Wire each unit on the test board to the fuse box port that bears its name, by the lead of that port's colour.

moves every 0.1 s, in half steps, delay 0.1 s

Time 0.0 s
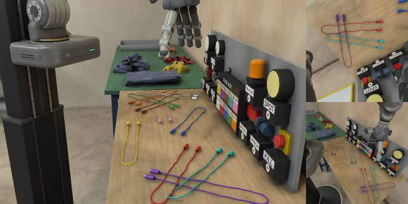C519 R519538497500600500552500586153t500408676i530590678m500590678r470590678e437422527

hold
Ri500503499r500503499
Ri500513494r500513494
Ri500520490r500520490
Ri500528483r500528483
Ri500521485r500521485
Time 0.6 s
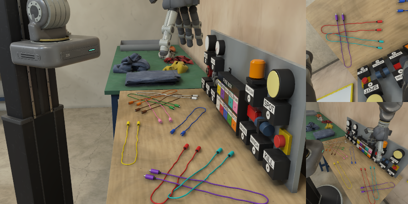C519 R519538497500600500552500586153t500408676i530606671m500590678r470606671e437422527

Ri500511491r500511491
Ri500505496r500505496
hold
Rt500501500i500507494m500499500r500507494
R500504511499498497500t500509500m500491500
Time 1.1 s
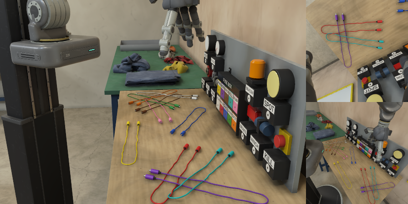C519 R519538497500600500552500586153t500407676i530620661m500590678r470620661e437422527

R503510527497498492500t500512500i500503497m500488500r500503497
R508516548490496486500t500511499m500489499
R509522567486494480500t500509499m500490499
R510528581486492475500t500507500m500489500
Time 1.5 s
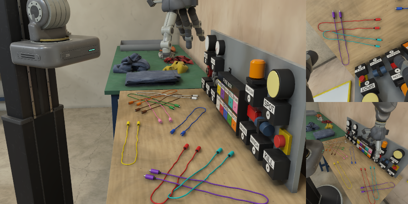C519 R521540505507600495550500587134t500420676i530624657m500577678r470624657e433420532

R514530589487490472500t500507500m500488500
R512530586487490472500t500507500m500488500
R510528576488492476500t500507500m500488500
R510524570490492477500t500508500m500488500
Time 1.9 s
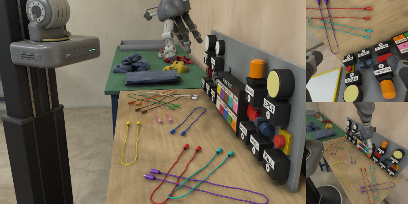C519 R524547523527595486544500590111t500428676i530625657m500562678r470625657e429418539

R509520561493492480500t500508500m500488500
R506518552493494485500t500509499m500488497
R505516544495496485500t500509500m500488492
R507516543495496485500t500510500m500487486
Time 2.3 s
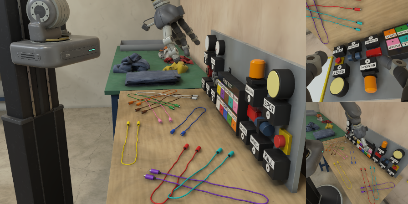C519 R526551535541590482539501592087t500437676i530625657m500547676r470625657e429418543

R507516543495496485500t500510500m500488485
R505516543495496485500t500510500m500489490
R505514543495496485500t500510497m500490496
R506514541494496487500t500512490m500490499
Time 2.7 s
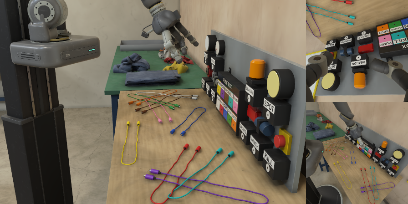C519 R527554544549585480537500593063t500446676i530625657m500532661r470625657e432419546

R509514544495496485500t500512486m500489500
R510518553494494483500t500512485m500495500e530512533
R509522561493494480500t500510490m500495500
R509520561495494479500t500508495
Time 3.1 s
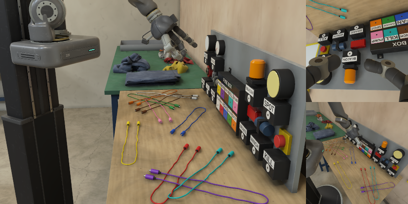C519 R529558554559578479534501594036t500462663i530625657m500521660r470625657e437421552

R509518557494494481500t500506499m500498500
R506514545495494485500t500505501
R504512534497496490500t500508501
R503506520t500506500
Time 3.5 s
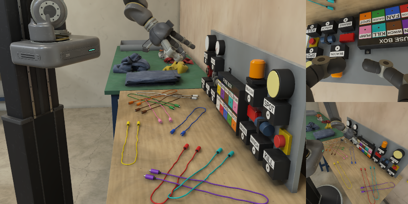C519 R531562566569569478530500595025t500471658i530625657m500519660r470625657e446425559

R502502507t500506500
Rt500500499m500499499
Rt500503498i500497503m500493497r500497503
Rt500500499i500501500m500499500r500501500
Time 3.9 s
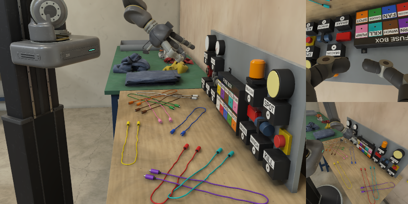C519 R531563569571567478529500596019t500476658i530625657m500518660r470625657e448427561

Rt500504499i500497503m500495498r500497503 B499500506
Rt500502501i500501499m500504502r500501499 B496500520
R497500501i500501499m500503501r500501499 B493500537
R496498505 B490500552
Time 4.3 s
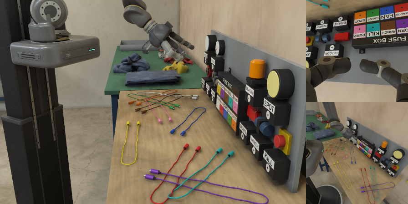C519 R530563574571567481525500597014t500479657i530623659m500516659r470623659e446426565

Ri500502498r500502498 B488499562
R499500502 B487499566
B487499564
B488499557
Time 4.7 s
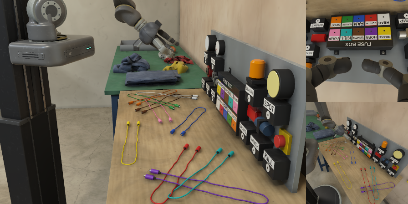C519 R520563599574567493509500600016t500479658i530623659m500518660r470623659e440427574

B491500546
B494500530
R503500497 B497500514
R504500495
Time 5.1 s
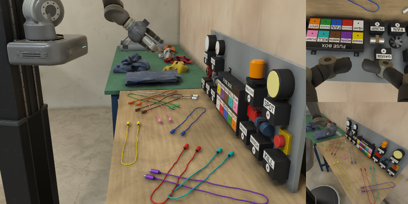C519 R508563618574567503495500600016t500479658i530623659m500518660r470623659e432427582

hold
Ri500503497r500503497
hold
hold
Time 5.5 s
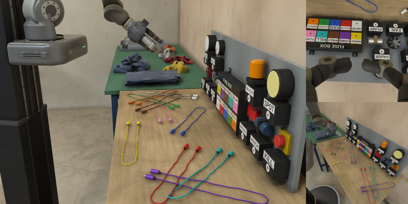C519 R508563618574567504495500600016t500479658i530623659m500518660r470623659e432427582

R500502500
R500512500e500512500
R500524500e498524499
R501536498e500536500
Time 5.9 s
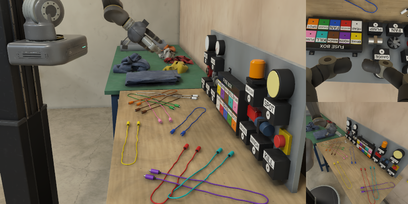C519 R508565618574567504495500600016t500479658i530622659m500518660r470622659e432429583

R501546498e505542504
R500550500e507546505
R500546500e505544504
R498542499e502540501
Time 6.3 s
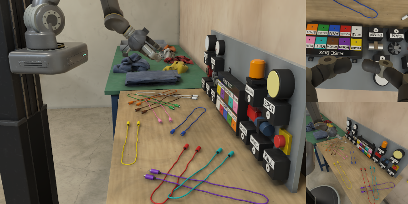C519 R508575618574567504495500600016t500479658i530622659m500518660r470622659e433439583

R498540499e500540500
R500540500e498540499
R500538500e498540499
R500538500e499538497
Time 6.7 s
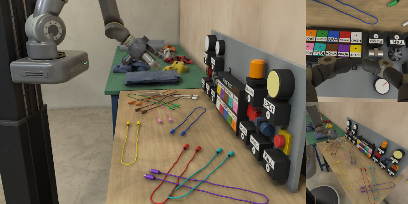C519 R508584618574567504495500600016t500479658i530622659m500518660r470622659e433448584

R500540500e500540500
R500540500e498540499
R500540500e498540499
R500538500e499540497
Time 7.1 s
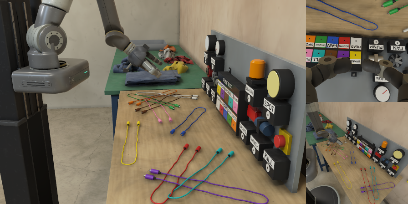C519 R508593618574567504495500600016t500479658i530622659m500518660r470622659e433457584

R500532500e494536493
R500520500e490526492
hold
hold
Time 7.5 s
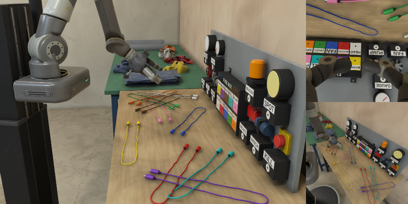C519 R508599618574567504495500600016t500479658i530622659m500518660r470622659e432463582

hold
hold
hold
R511504515500502504500
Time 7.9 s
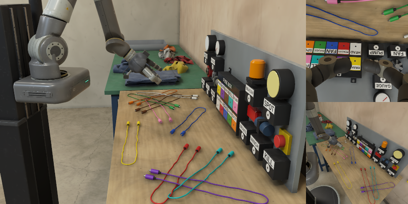C519 R508599618574567504495500600016t500479658i530622659m500518660r470622659e432462582

R525510535501504509500
R541516556500504513500
R550520570501506515500
R560522580502508518500
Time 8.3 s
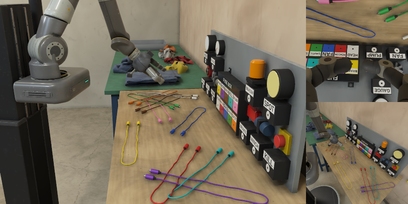C519 R514601627569572502498500600016t500479658i530622659m500518660r470622659e438467587

R564524586503508520500
R562526590503508520500
R560528591503506520500
R558530590506506519500
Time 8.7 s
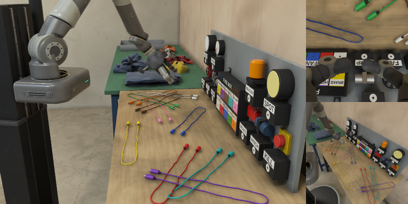C519 R527607647558582498505499600016t500479658i530622659m500518660r470622659e451479595

R558530590506508519500
R555530587506508519500
R552532584506506517500
R551530575505504515500
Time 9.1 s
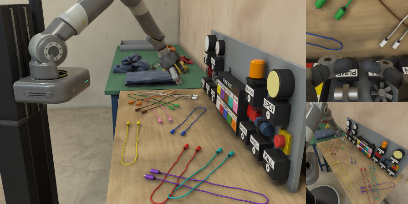C519 R539614666544590497511497599016t500479658i530622659m500518660r470622659e466498602

R553528565504504512500
R552528556505504510500
R547530550505502508500
R539528538504502506500
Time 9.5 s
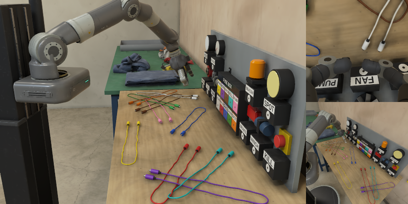C519 R550621680534594498515496599016t500479658i530622659m500518660r470622659e472521609

R527524525
R516518515
hold
R502500501
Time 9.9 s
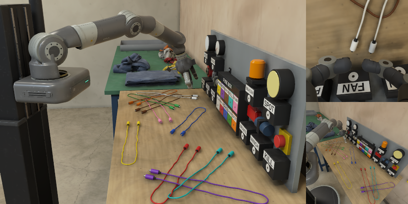C519 R555627685532595499516496599016t500479658i530622659m500518660r470622659e473532613

hold
hold
R497512503501506498500
R492526503501510498500
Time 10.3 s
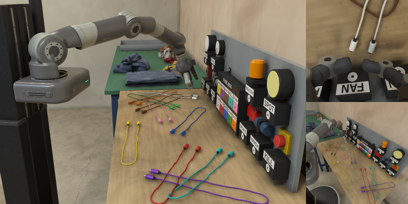C519 R555626685533594499517495598016t500479658i530622659m500518660r470622659e473532613

R490542505500510500500
R494548504500508500500
R495550502
R497544501501502498500
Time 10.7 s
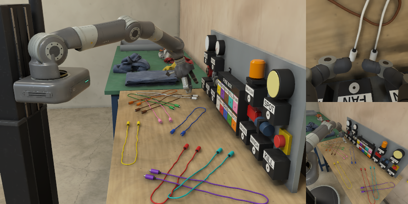C519 R554635686533594497523495597016t500479658i530622659m500518660r470622659e472538615

R505534498
R511524493
R511516493
R508510497500500500500
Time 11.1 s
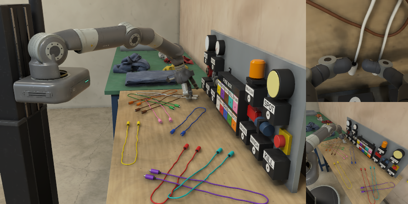C519 R555643685533594497524495597016t500479658i530622659m500518660r470622659e472545616

Ri500502498
hold
Ri500503498
Ri500503497
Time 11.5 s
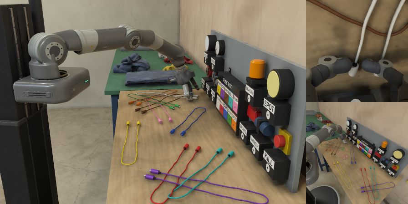C519 R555643685533594497524495597015t500479658i530622659m500518660r470622659e472546616

Rt500504500m500496500r500502498
Rt500505500i500501499
Rm500496500
Rt500504500m500496500
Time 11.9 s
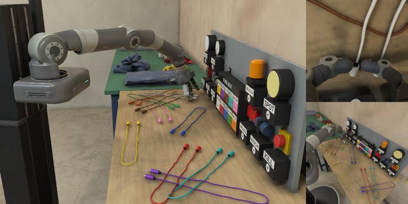C519 R555643685534594497524495597009t500483657i530625657m500515660r470622660e472546616

Rm500496501
Rt500499500m500500501
Rt500502498i500497503m500495497r500502498
Rt500505496i500493506m500490493r500498502
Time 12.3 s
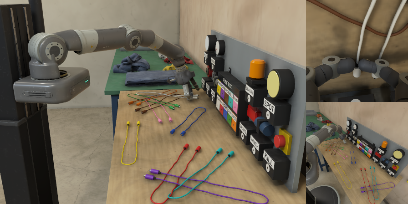C519 R555643685534594497524495597005t500484658i530625657m500513660r470621660e472546616

Rt500508495i500493506m500486491r500494505
R501494498t500509496i500493506m500487493r500492506
R499486497i500492506r500492506
R499474497i500492506r500494505
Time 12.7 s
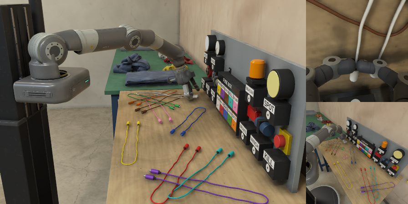C519 R556643685533594497524494597000t500486656i530621660m500509657r470616665e472546616

R498468499t500506498i500492506m500491496r500493505
R500478500t500503499i500492505m500495498r500495503
Ri500492505r500498501
Rt500504498i500492505
